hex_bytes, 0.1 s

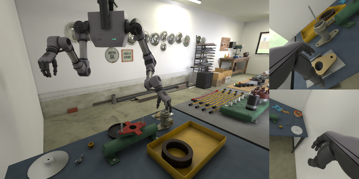R -518 140 789, 0 100 0, -11 0 -99, 36, tips 15 21 124, 23 72 126, 5 72 125, -11 40 66, -27 38 59. L 202 420 849, 0 100 0, -56 0 83, 95, tips 15 8 124, 26 -102 125, 5 -102 125, -11 -40 66, -27 -38 60. Base. Camera 466, 0 30 96, 100 1 0

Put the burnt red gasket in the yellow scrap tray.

8008008008008008009EF800800800800800800800800800800800800800800800800800800800800800020800800800800800800800800800800800800800800800800800800
